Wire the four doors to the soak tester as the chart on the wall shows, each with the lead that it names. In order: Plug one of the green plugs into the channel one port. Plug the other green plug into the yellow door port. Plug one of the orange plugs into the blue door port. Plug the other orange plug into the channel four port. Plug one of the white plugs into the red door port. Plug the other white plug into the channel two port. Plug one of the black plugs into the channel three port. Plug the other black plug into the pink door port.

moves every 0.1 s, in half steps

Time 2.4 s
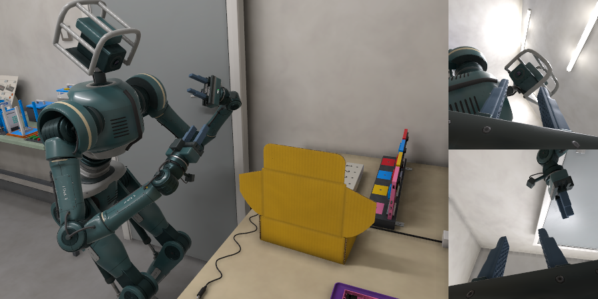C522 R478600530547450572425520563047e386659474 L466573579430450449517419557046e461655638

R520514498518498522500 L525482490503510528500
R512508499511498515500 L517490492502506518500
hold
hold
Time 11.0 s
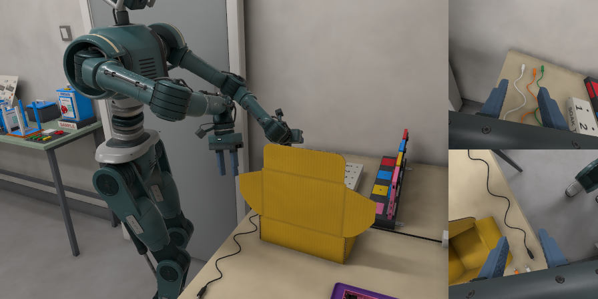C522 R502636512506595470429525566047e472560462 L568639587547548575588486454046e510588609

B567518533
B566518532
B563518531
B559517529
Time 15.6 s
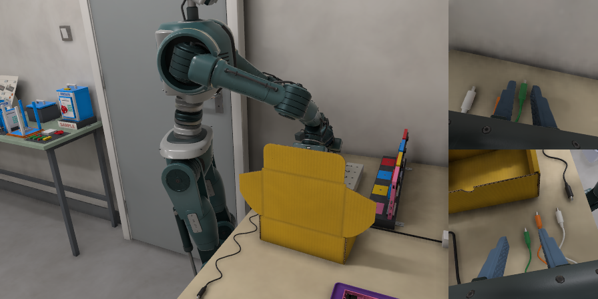C522 R561655528475584452412501547047e545574495 L611668619538565566587500450024e546596633

L502510502
L504512502
L504512502
L502510502
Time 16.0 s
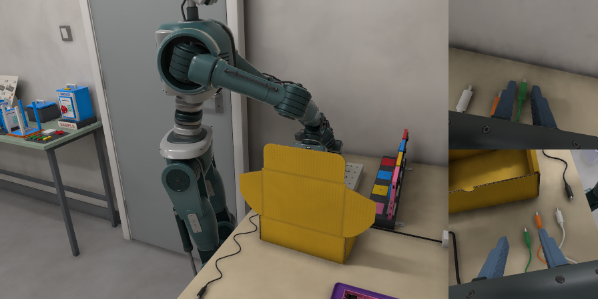C522 R561655528475584452412501547047e545574495 L612670620538565566587500450024e546597631

L502510502
L502512502
L502512502
L502512502
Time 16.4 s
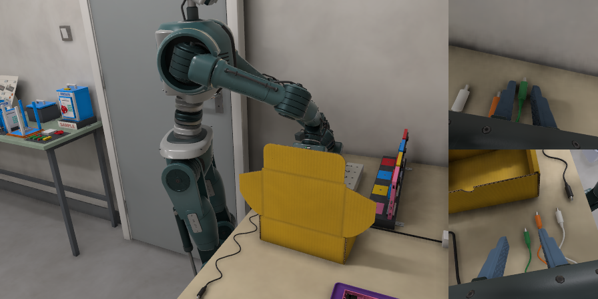C522 R561655528476584452412501547047e545574495 L612672620538564566587500451023e546597629

L502512502
L498500500
hold
hold
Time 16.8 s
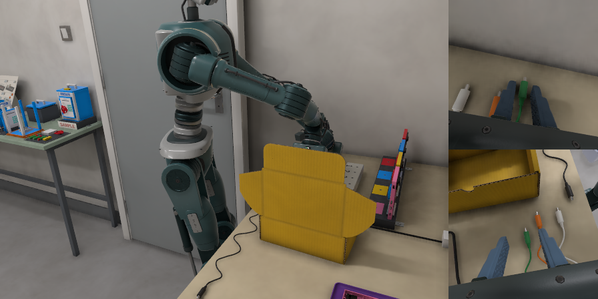C522 R561655528475584452412501547047e545574495 L612672620538565566587500450024e546598630

hold
hold
hold
L500500498500500500476
hold
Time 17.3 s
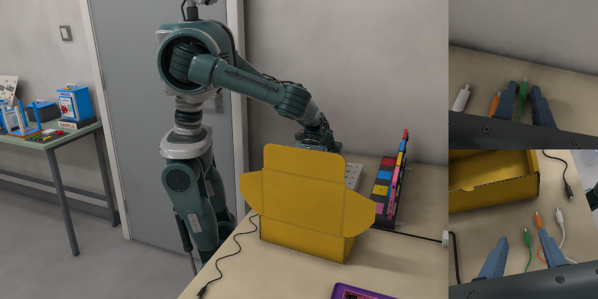C522 R561655528476584452412501547047e545574495 L612672620538565566587500450019e546598630

hold
hold
hold
hold
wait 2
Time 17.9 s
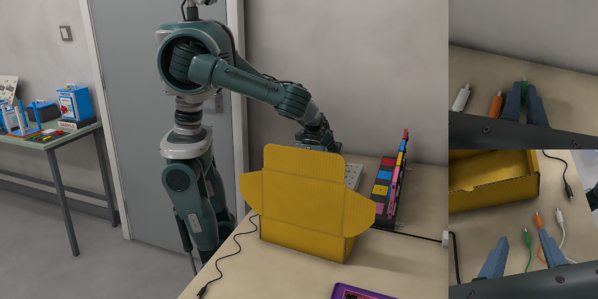C522 R561655528475584452412501547047e545574495 L612672620538565566587500450010e546598629

R500508500494500503491 L509498493497502506500
R500518500487500507500 L519496486493506515500
R500528500483498512500 L530496479490508523500
R502534502481498512500 L530496479487510527500
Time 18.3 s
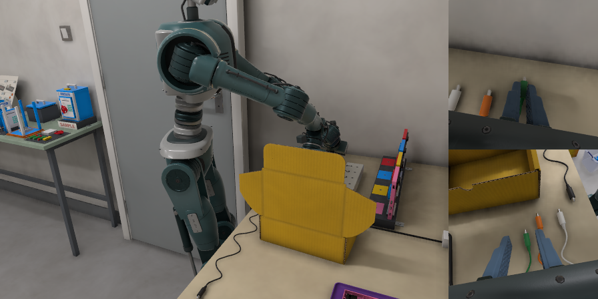C522 R561659528471578445411500546038e545577501 L616671617532572562584508447010e547596626

R500532502483498510500 L515496489484512524500
R500526504485498507500 L496498504485512515500
R500516504490498505500 L484498518489510507500
R500508504494500503500 L480496518492508503500
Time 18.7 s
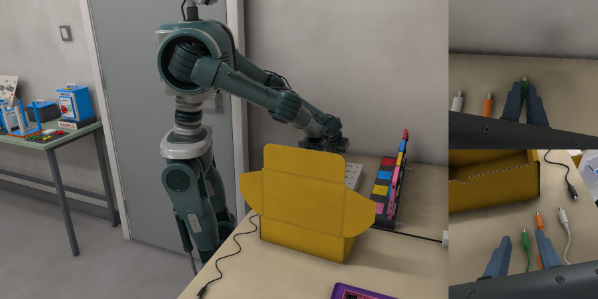C522 R561664529468571437411500546038e543583512 L615671618530580552579511439010e548594632

R502504502498500500500 L487496511
hold
hold
L500500500
R500500498500500500487
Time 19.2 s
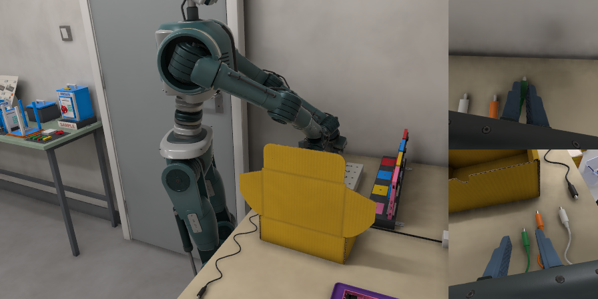C522 R561664529468571437411500546038e542583514 L614670619530581551578510438010e547594637

R499506494494500503500
R497514490488502505500
R495520490488502505500
R495520492492500505500
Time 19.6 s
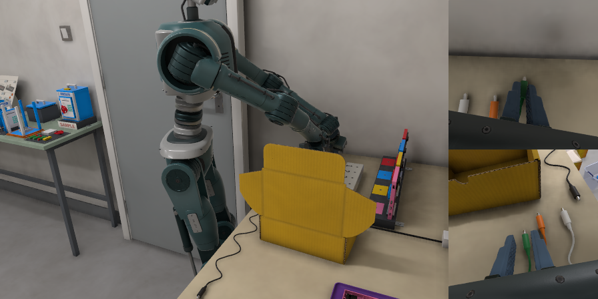C522 R561667528465566433412500547025e540586518 L614670619530580551578510438010e547594637

R498516496496500502500
R500510498
hold
R500502500
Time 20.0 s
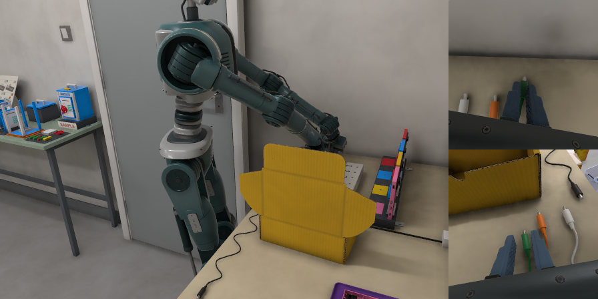C522 R561669527464564432412500547025e539588521 L614670619530580551578510438010e547594637

hold
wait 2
R500506500
R500510500
R500512500
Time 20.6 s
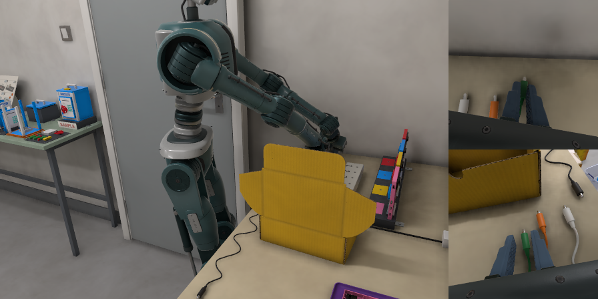C522 R561670527464564432412500547025e538589522 L614670619530580551578510438010e547594637

R500512500
R500512500
R500512500
R500512500
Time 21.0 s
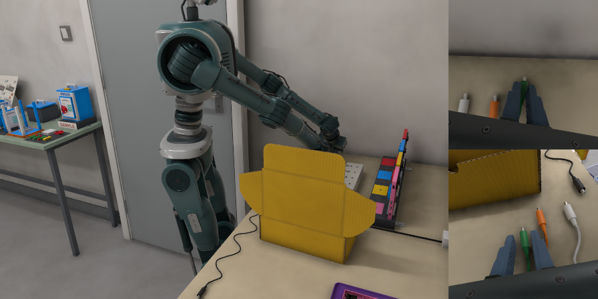C522 R561672527464564432412500547025e536590525 L614670619530580551578510438010e547594637

R500512500
R500500500
hold
hold
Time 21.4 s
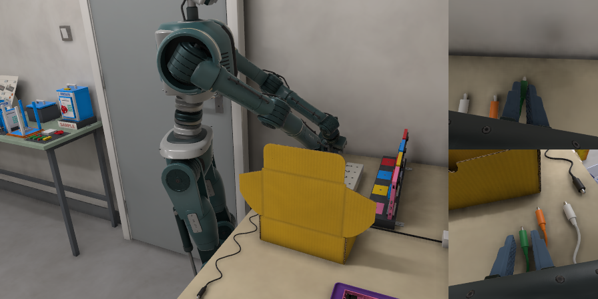C522 R561673527464564432411500546025e536591525 L614670619530580551578510438010e547594637

hold
hold
hold
R500500500500500500476
hold
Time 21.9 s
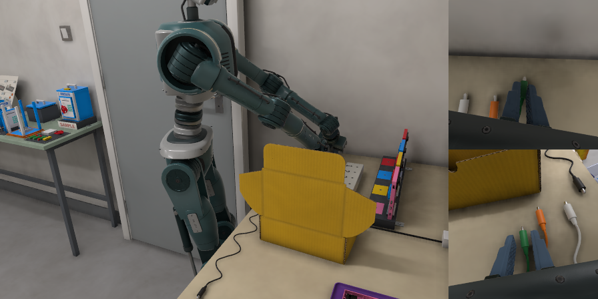C522 R561673527464564432412500547024e536590525 L614670619530580551578510438010e547594637

hold
hold
hold
hold
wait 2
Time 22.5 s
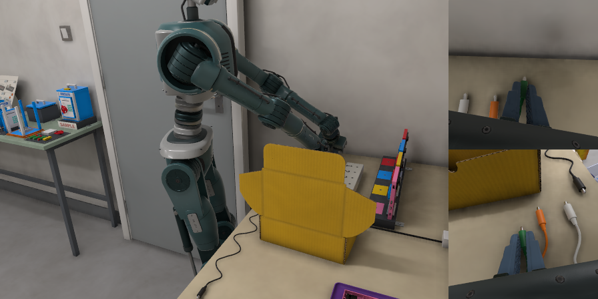C522 R561673527464564432411500547011e536590525 L614670619530580551578510438010e547594637

R504478500502502496500 L505478493498496498500
R510456499501506490500 L511456485495490494500
R522446496504512478500 L521448470493480489500
R530452497505518467500 L528456459488468483500
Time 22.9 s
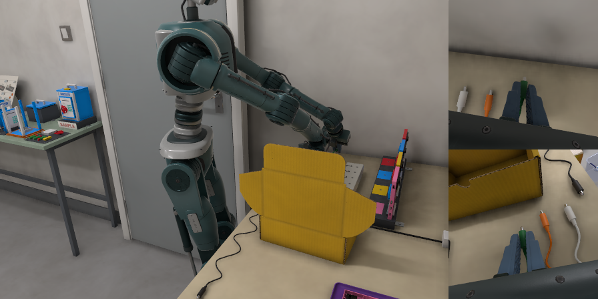C522 R563664527469570435415509551011e541585516 L617662615529581551584503446010e549592637

R540462498508524459500 L532460453482462478500
R546470498508526455500 L530464455480460476500
R548476499510526453500 L522468460477460474500
R550480501510526455500e511468463 L516466462477462472500
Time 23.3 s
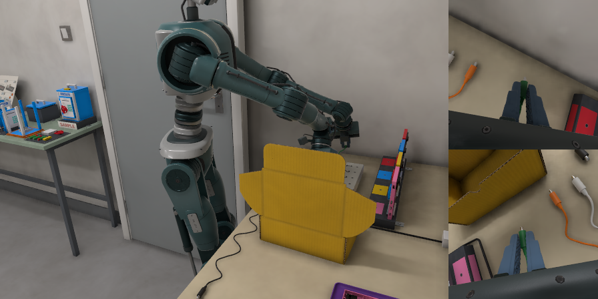C522 R573658527482581445432530567011e545578504 L623655606529584546595481474010e552590629

R550482501510526457500 L513468465475462470500
R553484503512526457500 L511470469473462472500
R553486505514526456500 L509472471473462472500
R555486505514526456500 L509474471473462474500
